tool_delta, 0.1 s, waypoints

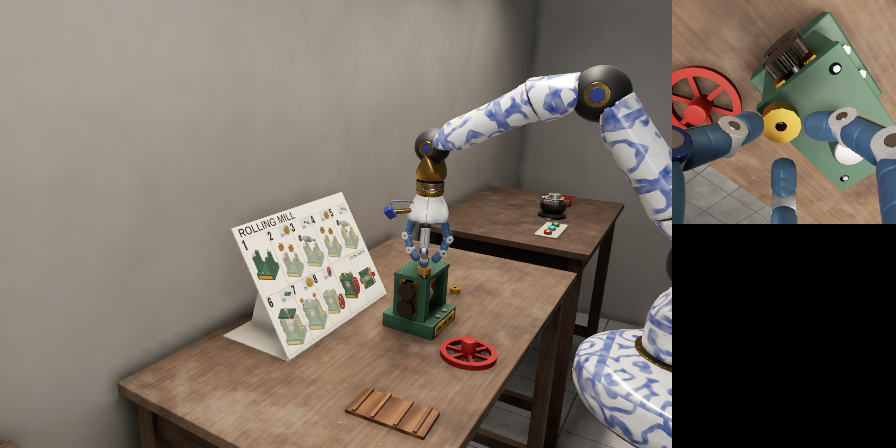R 203 415 1144, 0 100 5, 24 -5 97, 31, tips 0 -24 146, 20 12 146, -20 12 146. Base. Camera 1402, 0 28 96, 100 -1 0

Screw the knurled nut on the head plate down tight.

R500500503500500470496t500500500i501501501m499501501 B500500500
